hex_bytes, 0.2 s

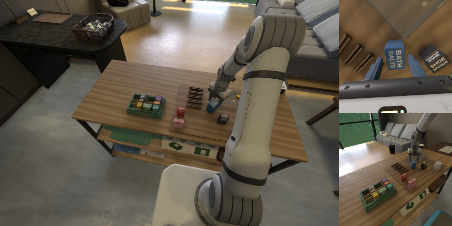R 273 681 557, 0 100 0, 62 0 -78, 56. Base. Camera 770, 0 82 57, 100 0 0

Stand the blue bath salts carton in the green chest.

8027FF8448008008007CA800800800
